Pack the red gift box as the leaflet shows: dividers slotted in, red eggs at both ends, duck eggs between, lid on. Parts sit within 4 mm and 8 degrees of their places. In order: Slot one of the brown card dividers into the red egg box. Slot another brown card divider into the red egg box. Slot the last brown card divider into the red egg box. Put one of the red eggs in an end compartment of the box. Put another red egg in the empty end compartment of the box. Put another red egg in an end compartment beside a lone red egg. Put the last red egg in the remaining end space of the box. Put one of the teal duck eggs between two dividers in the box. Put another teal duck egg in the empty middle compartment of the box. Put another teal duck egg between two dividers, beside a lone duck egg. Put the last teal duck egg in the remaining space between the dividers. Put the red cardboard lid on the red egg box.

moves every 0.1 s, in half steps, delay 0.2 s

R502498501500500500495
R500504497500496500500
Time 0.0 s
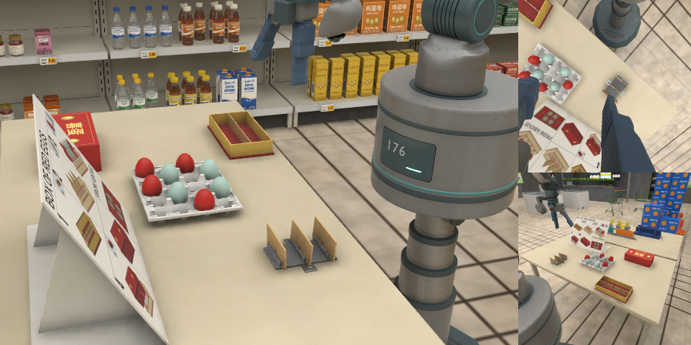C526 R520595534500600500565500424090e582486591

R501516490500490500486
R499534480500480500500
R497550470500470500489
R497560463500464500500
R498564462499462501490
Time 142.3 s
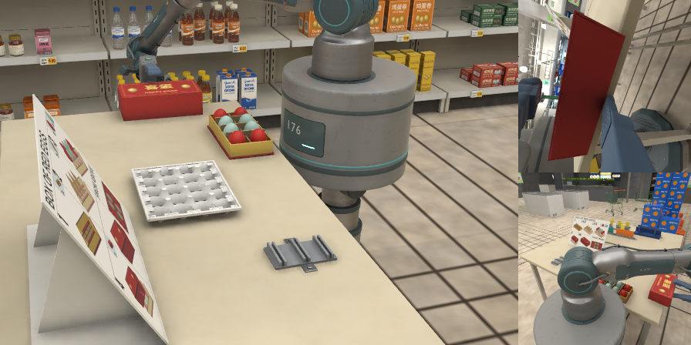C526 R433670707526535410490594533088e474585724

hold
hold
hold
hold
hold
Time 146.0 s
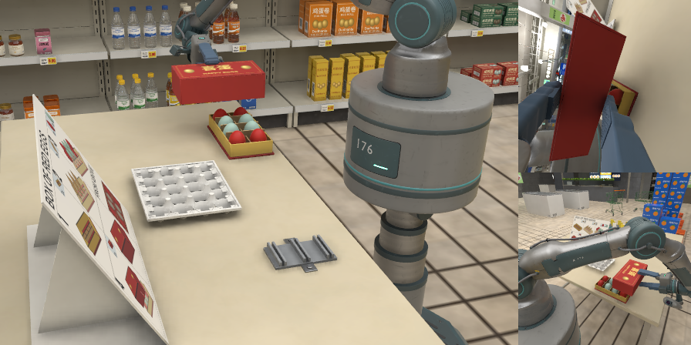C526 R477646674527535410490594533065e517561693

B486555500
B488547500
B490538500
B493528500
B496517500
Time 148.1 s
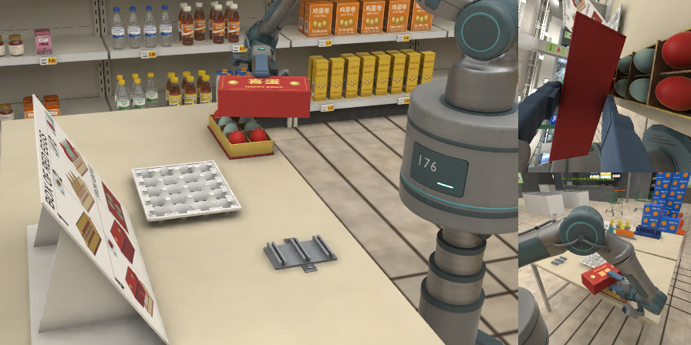C526 R507646652497535406501594535065e556550675

R506498498500540500500
R507498499500542500500
R507500499501540501500
R508500499502540501500
R507500500500540500500
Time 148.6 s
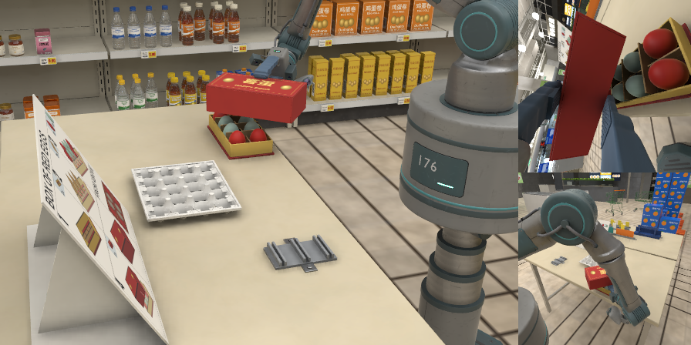C526 R507647652463535414514594532065e564540677

R506500502500540500500
R504500502500540500500
R504500502500540500500
R504500501500540500500
R504502501500540500500
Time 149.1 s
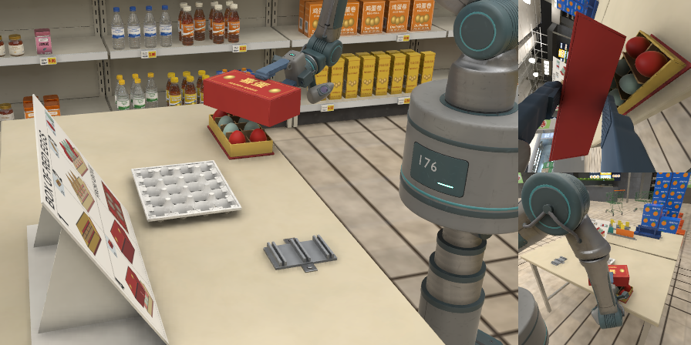C526 R508648652435535432525594525065e569533677

R504502503500540500500
R504502503500540502500
R506504502500538502500
R508516502500526500500
R508524501500512500500
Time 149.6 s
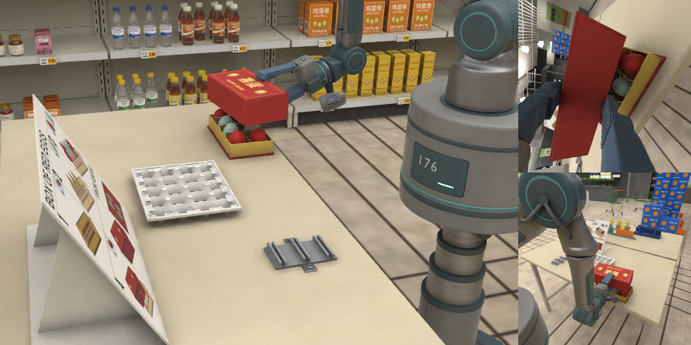C526 R509649653416535460532594515065e569531674

R506518499500504500500
hold
hold
hold
R493496497499500496500
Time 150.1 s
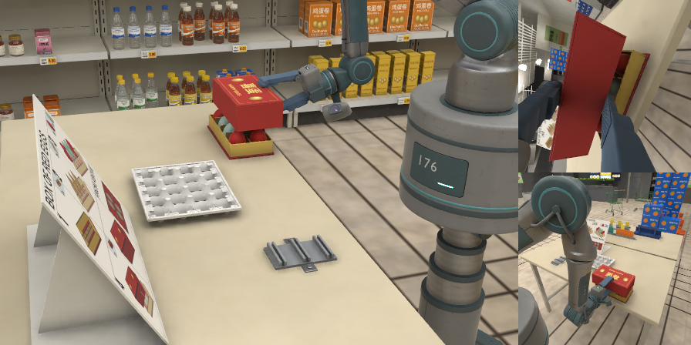C526 R510653653411536471534593511065e565535674

R485494494499502492500
R481498493501502490500
R483506494501502492500
R491518497499500494500
R498522498
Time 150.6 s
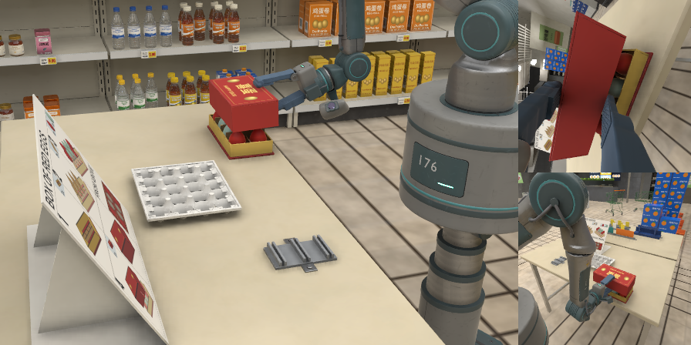C526 R507653652413540472539592510065e564532670

R502514500
hold
hold
hold
R502500500
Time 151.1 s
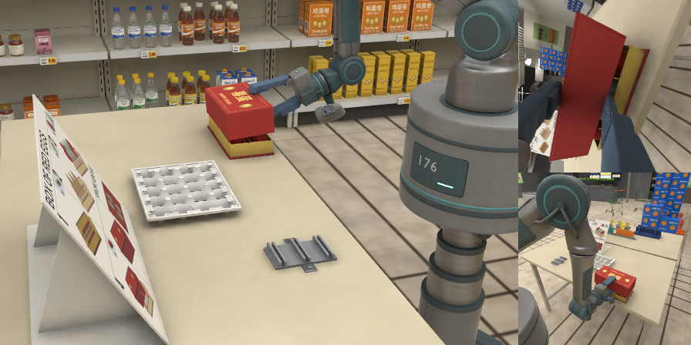C526 R506657652414542471541591510065e562535670

R502504502
R502508502
R502506502
R504504499
R506502499
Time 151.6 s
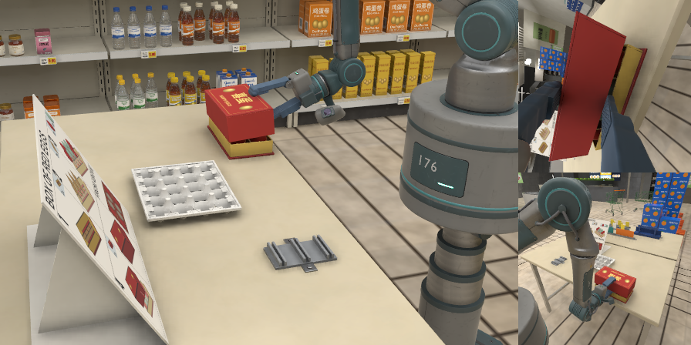C526 R506658652414542471541591510065e561536670

R506506499
R504508499
R504510499
R504510499
R504512499502500500500
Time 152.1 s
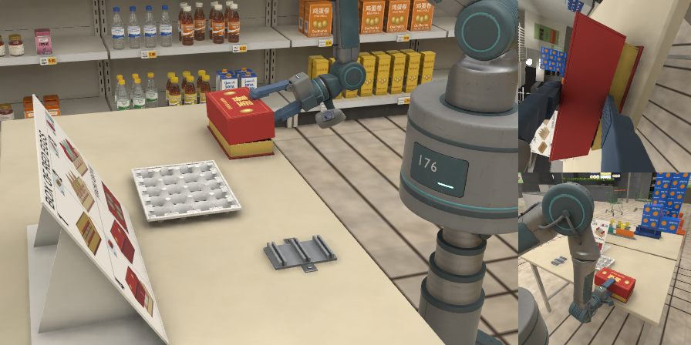C526 R506660652414541471540591509065e560538671

R504512499504500501500
R504514499506500501500
R502496500500500500500
R502492498501500496500
hold
